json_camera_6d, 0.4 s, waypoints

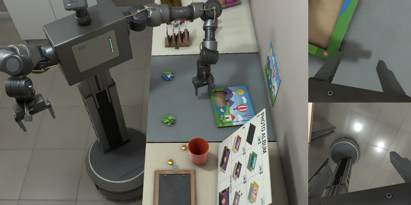R -458 76 1447, 8 62 78, -87 43 -25, 110. L 278 -62 2089, 8 62 78, -95 28 -12, 68. Base. Camera 2557, -8 -62 -78
{"right": {"position": [-0.458, 0.076, 1.447], "rotation": [0.486, 0.659, -0.574, -0.870, 0.425, -0.249], "gripper": 0.110}, "left": {"position": [0.278, -0.062, 2.089], "rotation": [0.293, 0.732, -0.615, -0.952, 0.280, -0.121], "gripper": 0.068}, "base": [0.000, 0.000, 0.000]}

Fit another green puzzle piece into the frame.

{"right": {"position": [-0.458, 0.076, 1.447], "rotation": [0.486, 0.659, -0.575, -0.870, 0.425, -0.249], "gripper": 0.110}, "left": {"position": [0.167, -0.133, 2.157], "rotation": [0.509, 0.650, -0.564, -0.857, 0.444, -0.262], "gripper": 0.068}, "base": [0.000, 0.000, 0.000]}
